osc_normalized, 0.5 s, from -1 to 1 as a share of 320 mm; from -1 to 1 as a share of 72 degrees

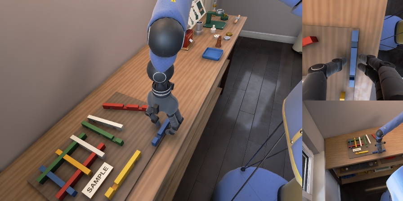R 581 67 38, 0 0 -100, -98 18 -1, 31, tips 0 -27 176, 15 26 178, -15 26 178. Camera 438 447 590, 31 -63 -71, -93 -35 -9

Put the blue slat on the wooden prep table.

[0.000, 0.000, 0.000, 0.000, 0.000, 0.000, 0.81, 0.000, 0.029, 0.000, 0.000, -0.028, 0.000, 0.000, -0.028, 0.000]
